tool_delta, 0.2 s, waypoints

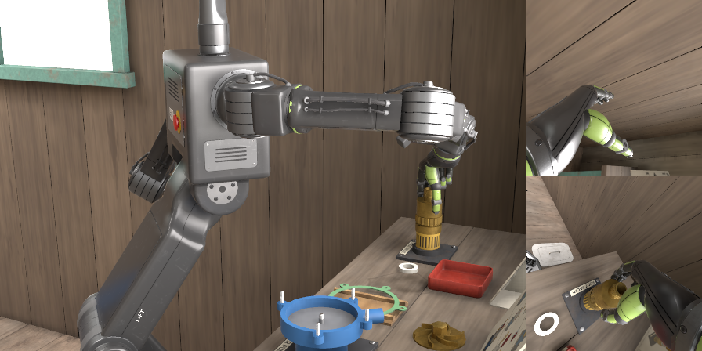R 364 516 1600, 1 100 1, -8 -1 100, 62, tips 15 8 125, 23 85 126, 6 85 126, -10 41 65, -22 40 57. L 27 376 2106, 94 -11 -33, -35 -25 -90, 96, tips 15 12 123, 21 -106 124, 4 -106 125, -13 -107 122, -28 -104 102. Base. Camera 641, -1 27 96, 100 2 0

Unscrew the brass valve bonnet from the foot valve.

R501500500500500532501t500500500i500500500m500500500r500500501l500500502 L500500500 B500500500
